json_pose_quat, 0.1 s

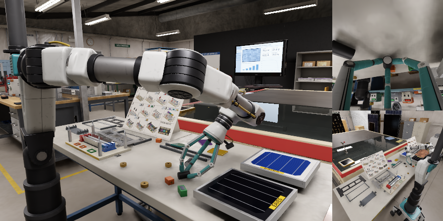R 396 -372 23, -64 20 -74, -62 -70 35, 23, tips 0 -20 199, 16 10 199, -14 8 198. Base. Camera -93 -925 374, 59 79 -18, 80 -60 -2
{"arm": {"position": [0.396, -0.372, 0.023], "rotation": [0.044, 0.850, -0.386, -0.356], "gripper": 0.023, "thumb": [0.000, -0.020, 0.199], "index": [0.016, 0.010, 0.199], "middle": [-0.014, 0.008, 0.198]}, "base": [0.000, 0.000, 0.000]}

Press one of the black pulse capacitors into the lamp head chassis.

{"arm": {"position": [0.392, -0.371, 0.028], "rotation": [0.088, 0.846, -0.450, -0.273], "gripper": 0.009, "thumb": [0.000, -0.016, 0.198], "index": [0.012, 0.005, 0.198], "middle": [-0.013, 0.007, 0.198]}}
